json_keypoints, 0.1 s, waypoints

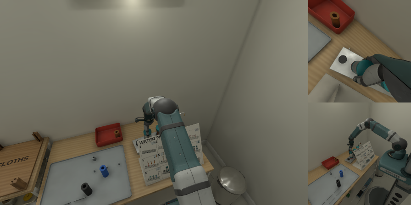R 622 -10 133, -59 8 -81, 80 -10 -59, 68, tips 18 44 124, 23 125 114, 4 129 119. Base. Camera 21 146 940, 74 -25 -62, -32 -95 0
{"arm": {"points": [692.7, -18.5, 230.0, 586.9, -5.1, 159.4, 657.6, -14.0, 107.1], "thumb": [17.5, 43.7, 123.7], "index": [22.9, 125.1, 114.3], "middle": [4.5, 129.1, 119.1]}, "base": [0.0, 0.0, 0.000]}

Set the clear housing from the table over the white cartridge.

{"arm": {"points": [679.0, -46.2, 228.4, 615.6, 32.4, 154.0, 652.3, -13.0, 110.4], "thumb": [18.0, 54.5, 119.8], "index": [21.4, 119.9, 117.9], "middle": [3.8, 128.0, 120.3]}, "base": [0.0, 0.0, -0.001]}
